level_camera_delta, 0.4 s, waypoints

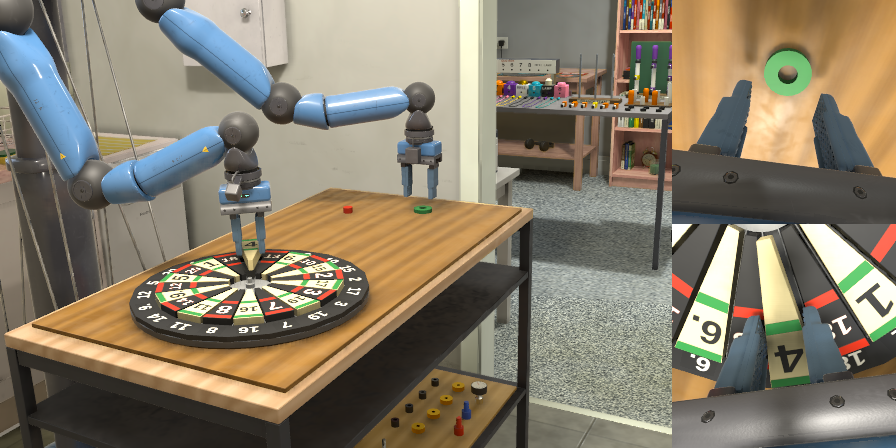R -188 495 1514, 2 100 0, -100 2 -8, 33. L 177 509 1918, -1 100 0, 87 0 -50, 53. Base. Camera 569, -1 29 96, 100 5 0

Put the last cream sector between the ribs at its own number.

R500500500500500500492 L507507509500500499500 B500500500
